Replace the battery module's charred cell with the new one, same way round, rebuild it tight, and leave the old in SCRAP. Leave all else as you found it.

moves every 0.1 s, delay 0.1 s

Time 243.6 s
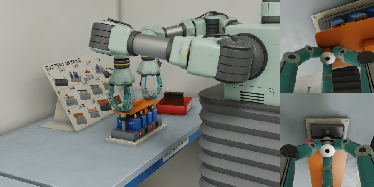C513 R507600658499600499551500414020t500482646i517509646m486509646e577530668 L482600615501600499527500596021t500519646i515491646m484491646e477528546

R502497500500505500500t500532479i462479468m534476468 L501498499500506500500t500471482i465522469m538518468e500506501
R502497501500511500500t500535475i460477463m537475463 L501497499500511500500t500468478i463524464m540520463
R502497501500515500500 L501497499501515500500i463524464m541520463
R502497500501517500500m537474463 L501497499501517500500
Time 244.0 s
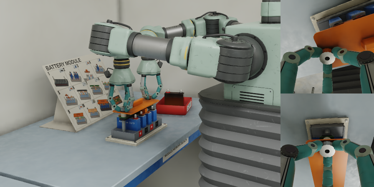C513 R507600658499600499542499409019t500483645i516510646m486510646e577530668 L482600615501600499537500593019t500518645i515490645m484492645e477529546

R502496500501517500500i461476463 L501497499501517500500t500470480i463525464m541518464
R502496500500517500500 L501497499500517500500
R502496500500517500500 L501497499500517500500
R502496500500517500500 L501497499500517500500
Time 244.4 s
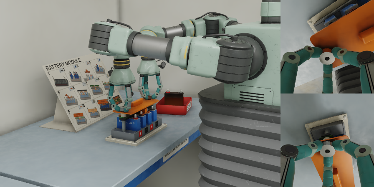C513 R507600658500600499522499402019t500483645i516509646m486510646e577531668 L482600615501600500555500583019t500518645i514490645m484492645e477529546

R502496500500517500500 L501497499500517500500
R502496500500517500500 L501496499500517500500
R503496500500517500500 L501496499500517500500i463526463m542516464
R503496500501517500500m535472463 L501496499501517500500
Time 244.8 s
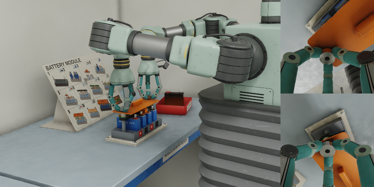C513 R507600658500600499501499400019t500483645i517509646m487511646e577532668 L482600615501600499571500570019t500518645i514490645m484493645e477528546

R503496500500514500500 L501496499501514500500
R503496500500510500500 L501496499501510500500
R503496500500507500500t500534476i459478462m534471463 L502496499500507500500
R503496500501506500500 L503496498500506500500t500468479i466527465m536522466
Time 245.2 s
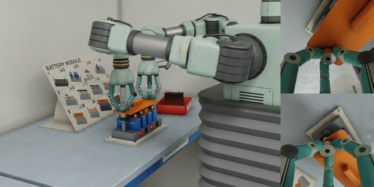C513 R507600658500600499487499401019t500483645i517508646m488511646e577532669 L482600616501600500581499559018t500519645i512490645m490486644e477527546

R503496500501506500500 L503496498500507500500m534524466
R503496500500506500500 L502496498500507500500
R502498499500500500500 L502498499500500500500
Ri458479462m533470463 Li466527465m533525467
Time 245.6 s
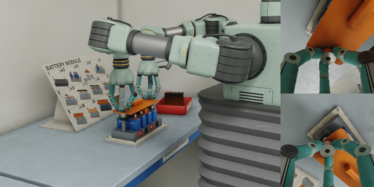C513 R507600658500600499482499402019t500483645i517508646m488511646e577532669 L482600616501600500583499555018t500519645i512490645m490486644e477527546

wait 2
Lt501468479m532526467
Rt501532478i460480465m534471464 Lt501469480i466525466m532525468
Rt500517491i478489487m519485487 Lt500484492i482514487m517514488
Rt500499500i499500500m501500500 Lt500501500i500500501m501500500
Rt500499500i501501500m499501500 Lt500501500i501499500m499499500
